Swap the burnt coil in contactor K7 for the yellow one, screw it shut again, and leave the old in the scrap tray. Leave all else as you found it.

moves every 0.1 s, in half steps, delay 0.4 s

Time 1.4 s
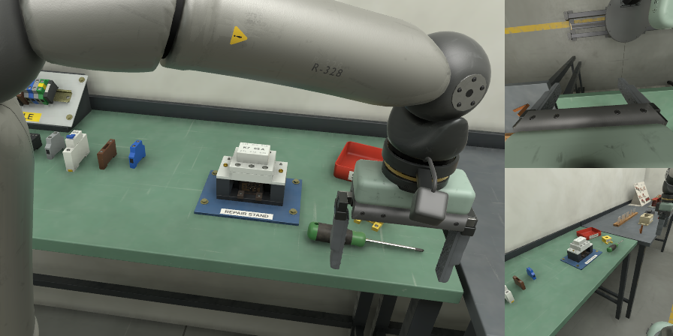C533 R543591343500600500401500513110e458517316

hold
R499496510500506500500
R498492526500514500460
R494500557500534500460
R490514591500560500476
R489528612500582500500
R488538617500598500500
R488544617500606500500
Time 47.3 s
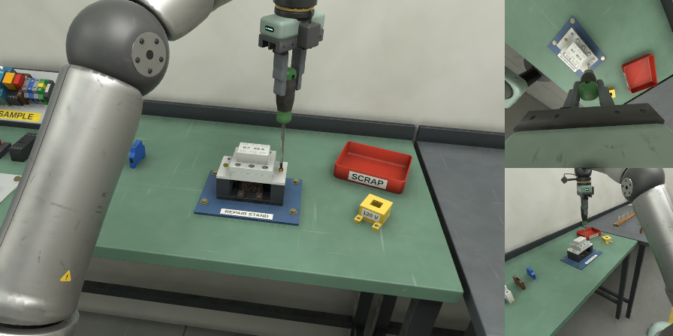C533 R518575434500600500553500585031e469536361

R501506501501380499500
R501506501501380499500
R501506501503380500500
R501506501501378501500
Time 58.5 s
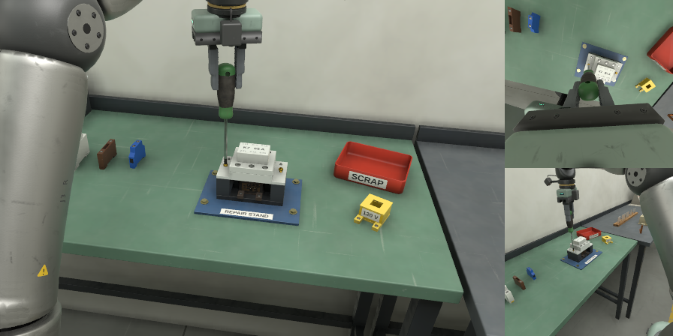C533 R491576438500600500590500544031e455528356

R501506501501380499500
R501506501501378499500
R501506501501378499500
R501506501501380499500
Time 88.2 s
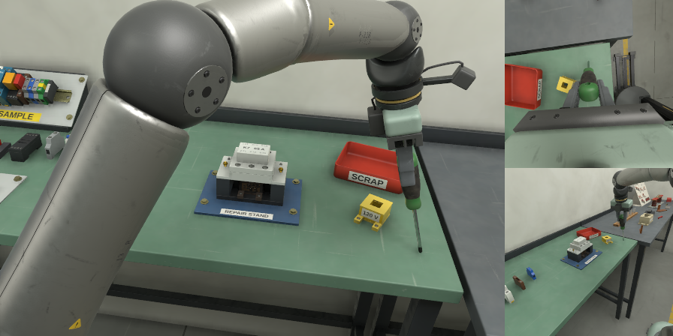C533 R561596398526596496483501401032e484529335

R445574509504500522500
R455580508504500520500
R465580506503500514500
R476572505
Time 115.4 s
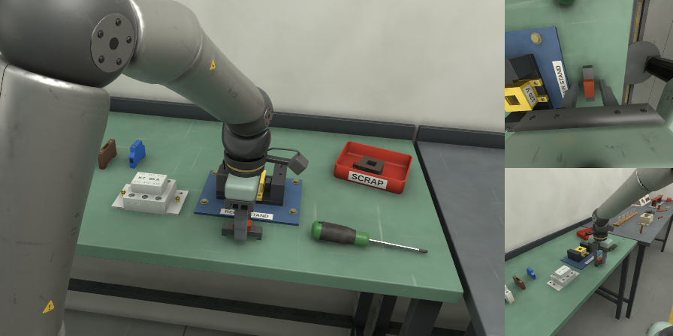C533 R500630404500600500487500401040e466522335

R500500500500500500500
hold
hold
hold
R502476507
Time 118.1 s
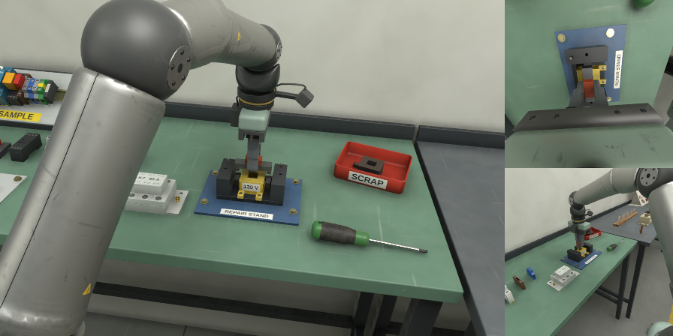C533 R505616435500600500487500401018e474533353

R501510501
R500508500
R500504500500500500522
R500500500
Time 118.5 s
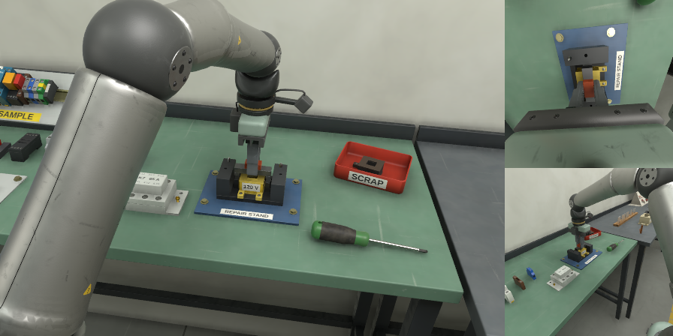C533 R504618435500600500487500401018e475533354

R500500500
hold
hold
hold
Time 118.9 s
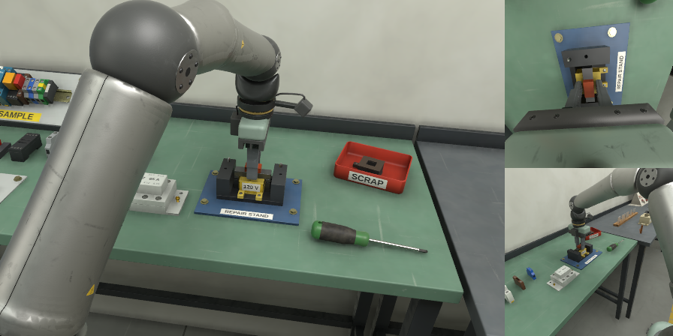C533 R505620435500600500487500401040e476534354

R500484500
R496466499
R479456497
R454460493500500500520
R422470488
R393478483
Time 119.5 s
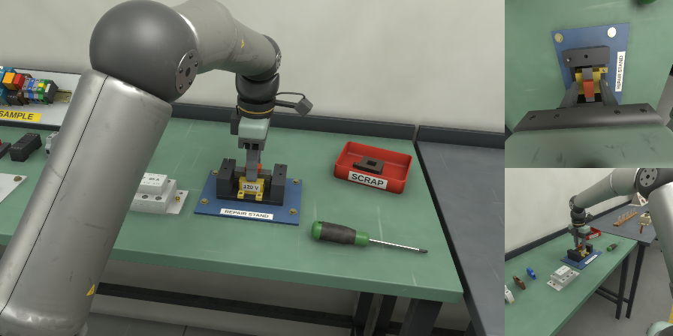C533 R505617435500600500487500401040e475533353

R379488481
R378498483
R379508481
R387514484
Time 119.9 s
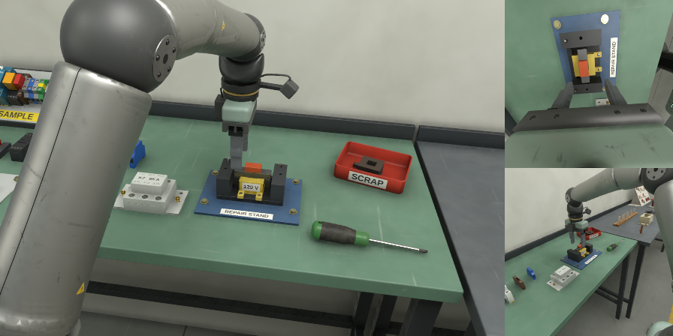C533 R492610433500600500487500401060e467527348

R417520487
R447524492
R477518495
R493508499
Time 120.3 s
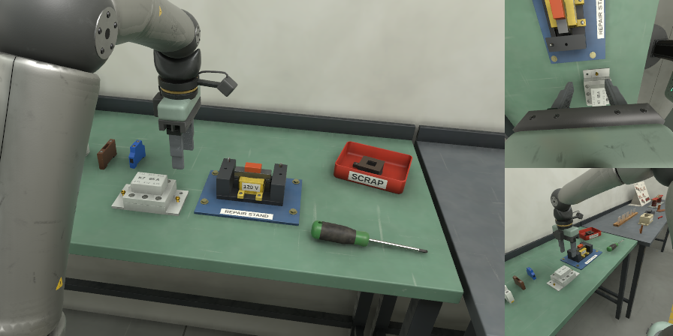C533 R465610429501600500486500401060e457523343

R500502500
hold
hold
hold
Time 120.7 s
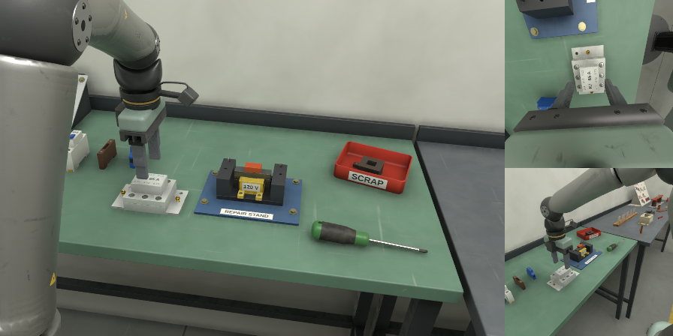C533 R455614427500600500487500401060e455523343

R500516500
R500532497
R501540499500498500500
R500538500
R500526500
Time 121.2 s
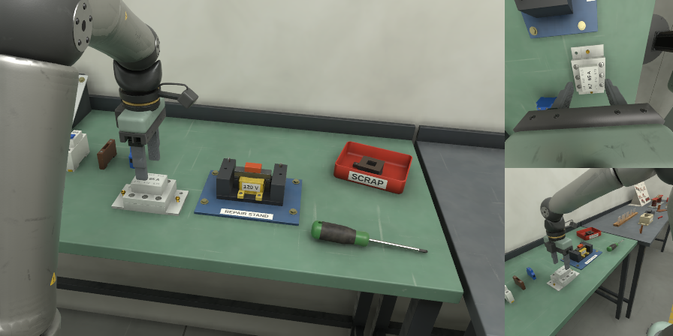C533 R455614427500600500487500401060e455523343

R500512500
hold
hold
R500498500500500500460
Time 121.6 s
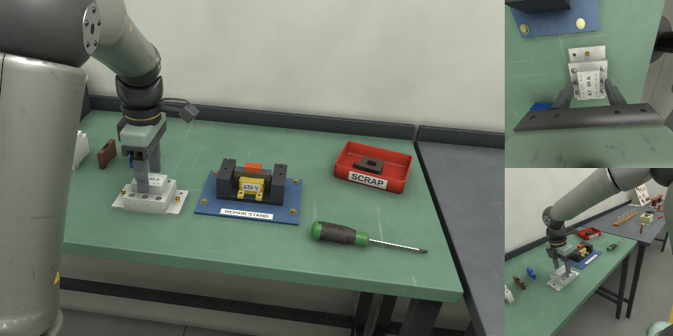C533 R455622427500600500487500401060e456524346

R500500500500500500460
R500500500500500500460
R500500500500500500490
R500500500500500500490
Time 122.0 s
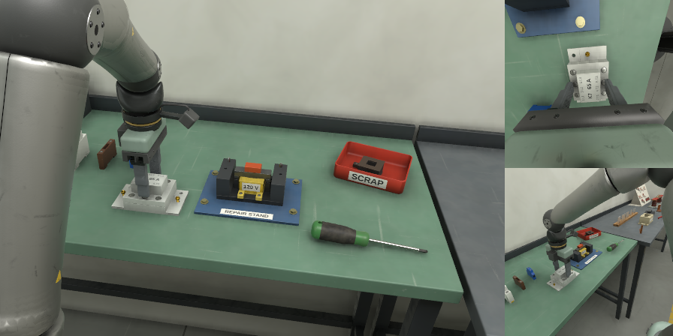C533 R455623427500600500487500401060e457524346

R500500500500500500490
hold
hold
hold
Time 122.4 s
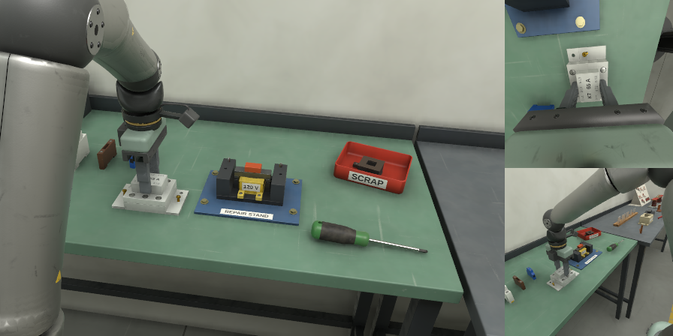C533 R455623427500600500487500401040e457524346

hold
R500482500
R503462500
R523438502
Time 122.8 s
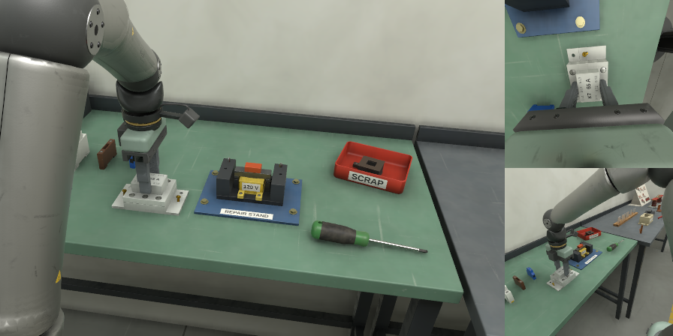C533 R455623427500600500487500401040e457524346

R547424508
R580428514
R603442518
R617458521
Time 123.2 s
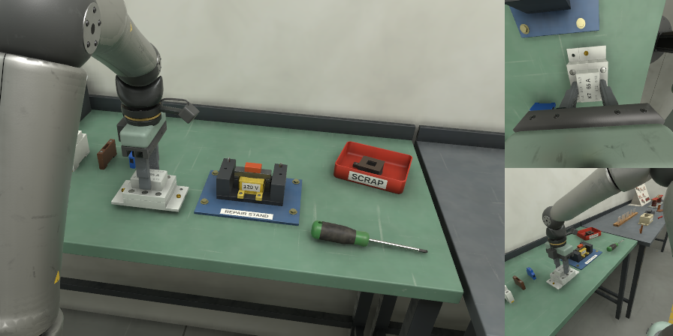C533 R456618427500600500488500401040e456523343

R621470519
R621484519
R614494518
R587508515
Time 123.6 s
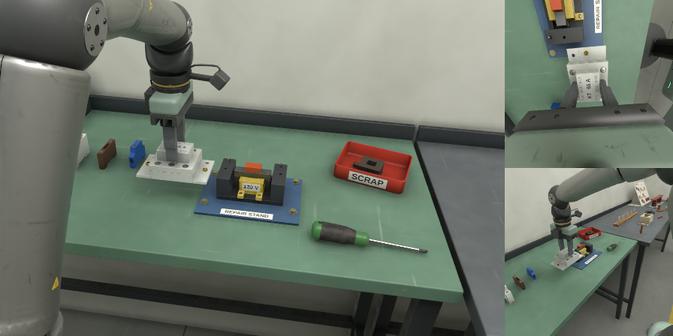C533 R474604431500600500487500401040e462524344

R554516509
R523512505
R507504501
R500500500500502500500
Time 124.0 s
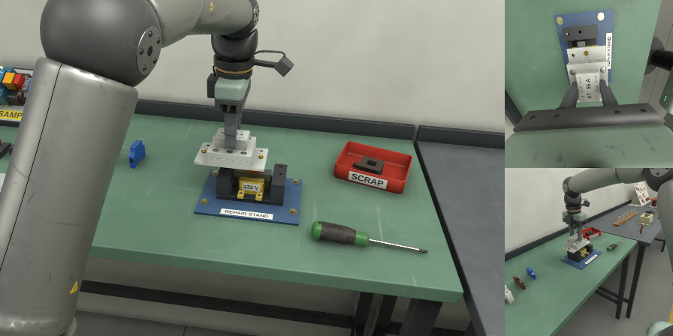C533 R500601435500600500487500401040e472530351

hold
hold
hold
R499500499
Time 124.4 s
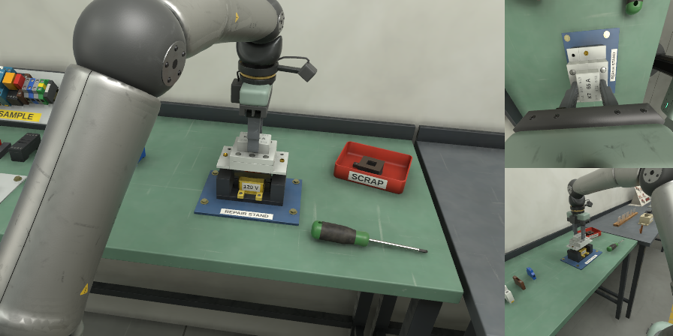C533 R505603436500600500487500401040e473531352

R499502499
R500506497
R500508497
R500508500
R500508500
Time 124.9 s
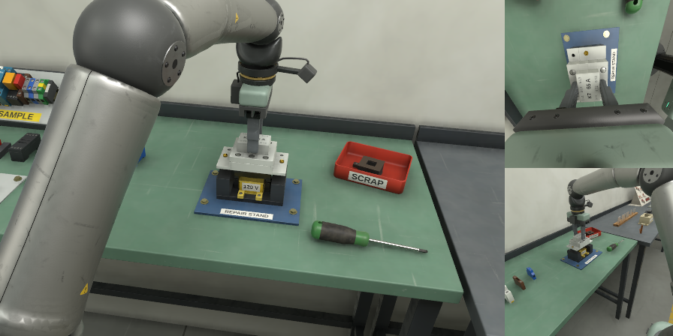C533 R505604436500600500487500401040e473531352

R500510500
R500510500
R500510500
R500508500
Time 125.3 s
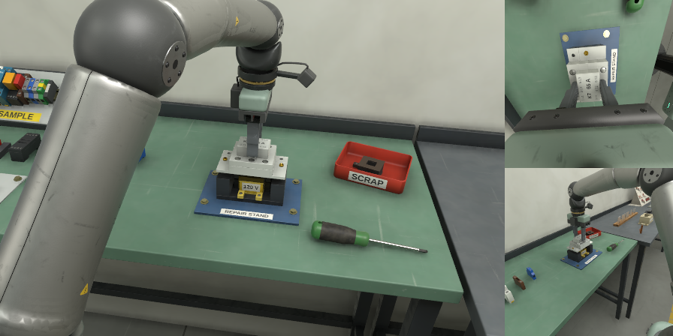C533 R505606435500600500487500401040e474532352

R500502500500500500520
R500502500
hold
hold
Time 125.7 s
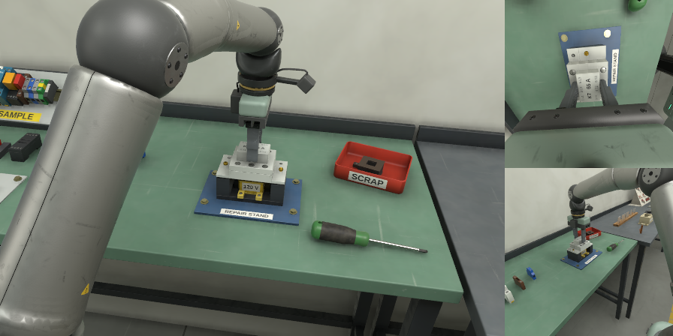C533 R505609435500600500487500401040e474532352

hold
hold
R500482500
R503464497500506500500
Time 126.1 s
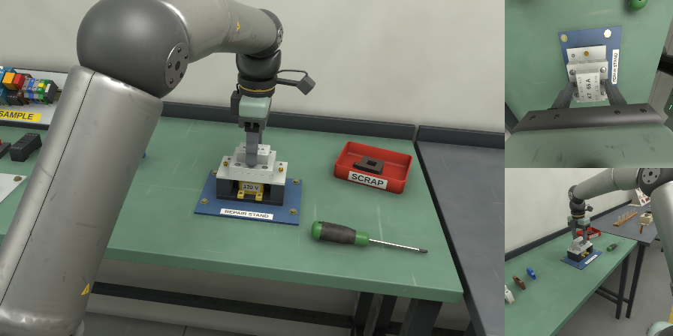C533 R505609435500600500487500401060e474532352

R514464485500530500500
R529474472500558500496
R541486461500582500500
R544496459500598500500
R542502460500604500500
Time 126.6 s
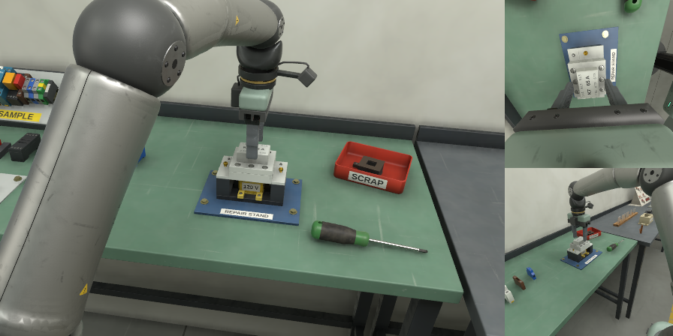C533 R506604434500600500477500403060e473531351

R539506463500606500500
R538506464500606500500
R534508466500606500500
R534510466500606500500
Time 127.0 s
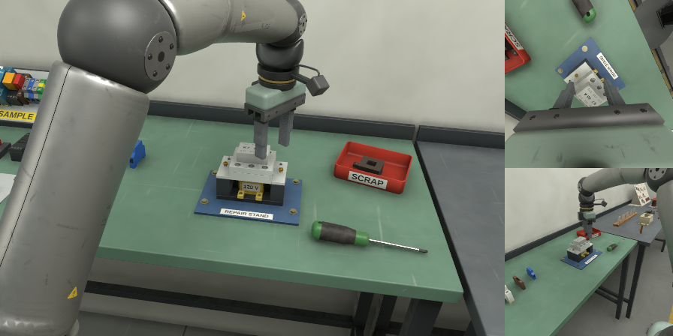C533 R515602425500600500420500441056e471529347

R535512467500606500500
R534514469500604500500
R535516467499604501500
R535518465499606501500
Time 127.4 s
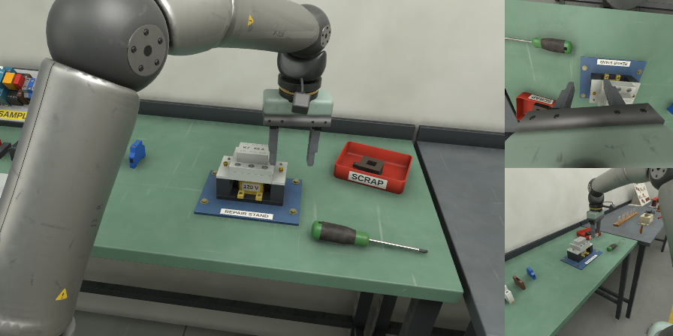C533 R523604418500600500402500517056e470528346

R535522465500606500500
R535530465499602499500
R535536467500594500500
R526536478500570500500
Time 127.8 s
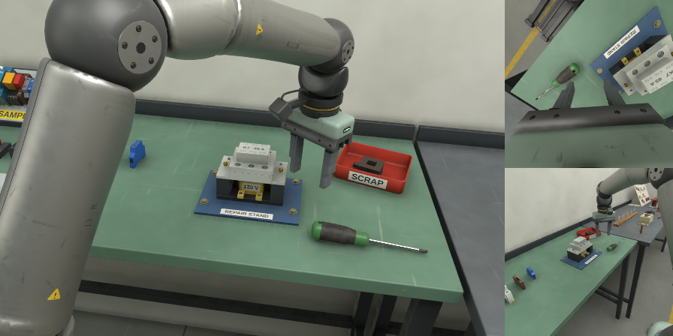C533 R531607411499600500444500583056e470528347

R515530487500546500500
R505520494500524500500
hold
R500500500
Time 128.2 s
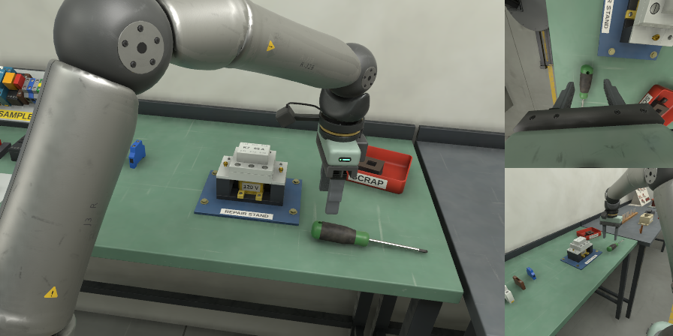C533 R538614404500600500508500600056e471529349

hold
hold
hold
R500516500
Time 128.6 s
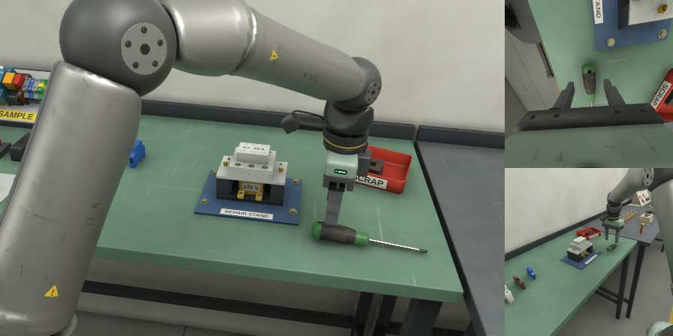C533 R539617403500600500519500598056e472530350

R500532500e510506504
R500542500e512508505
R500544500e510508509
R499544501e509510511
R500540500
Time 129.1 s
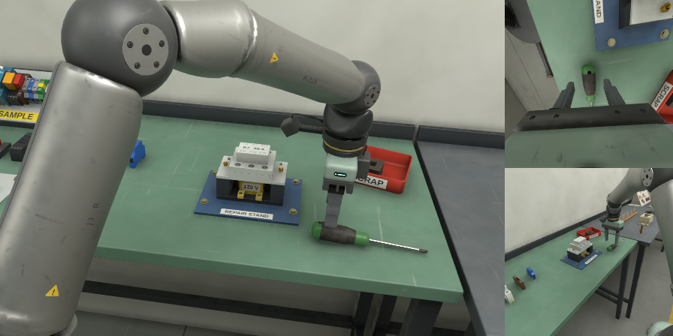C533 R539620403500600500519500598056e473530350

R500526500
R500510500
hold
hold
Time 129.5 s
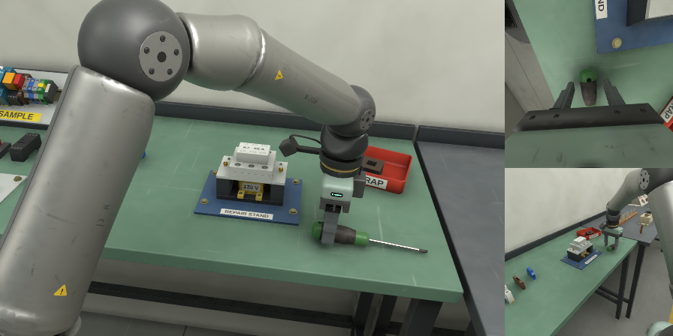C533 R539630403500600500519500598056e475532352

R500500500500500500460
R500502500500500500460
R500502500500500500460
R500502500500500500490
R500502500500500500490
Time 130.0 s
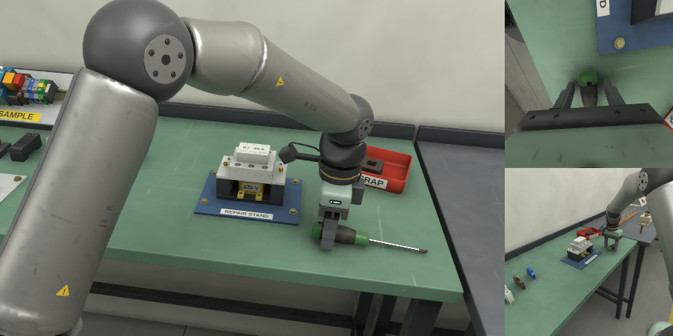C533 R539631403500600500519500598056e475533353

R500502500500500500490
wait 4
R496482496500498500500
R490462491500488503500
R472450477499460510500
R456452462499430518500
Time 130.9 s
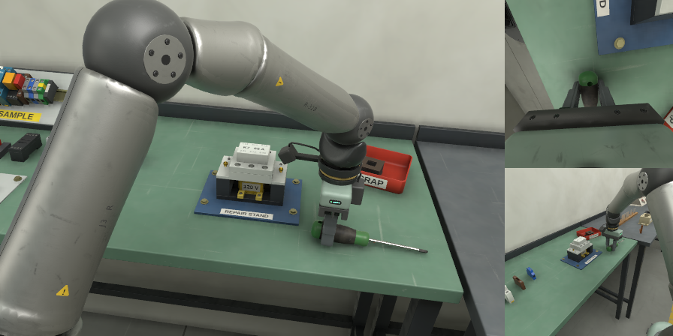C533 R539631403500600500519500598033e475533353

R447460454497410524500
R446466453491402524500
R447472454485400525500
R448472453481400521500
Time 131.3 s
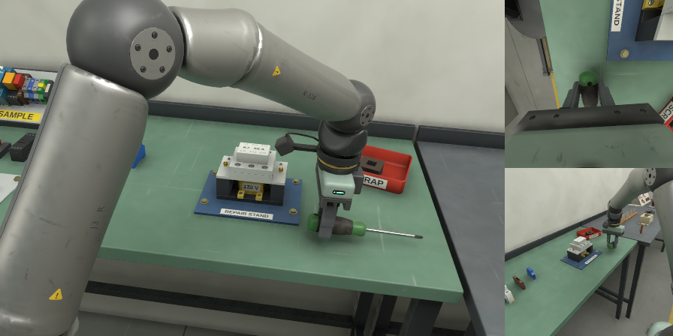C533 R533622398493600499489500599033e473528346

R449474455479404516500
R449472461478410512500
R457470476482428508500
R466470496487450505500
